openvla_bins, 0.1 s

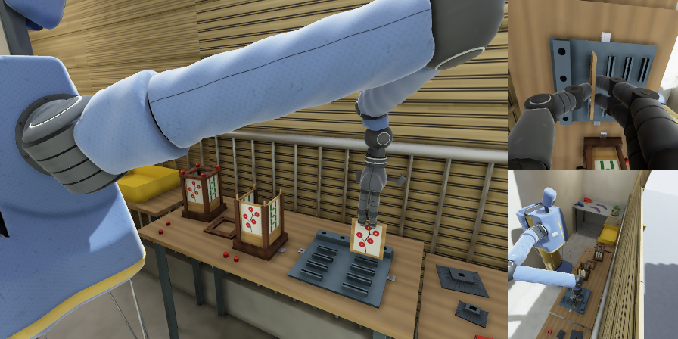R 360 159 893, 1 96 27, -53 23 -81, 0, tips 0 -12 176, 15 10 178, -15 11 177. Base. Camera 595, -4 -95 -31

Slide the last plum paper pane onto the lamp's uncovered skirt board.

117 115 130 128 128 128 0 128 128 128 128 128 128 128 128 128 128 128 128
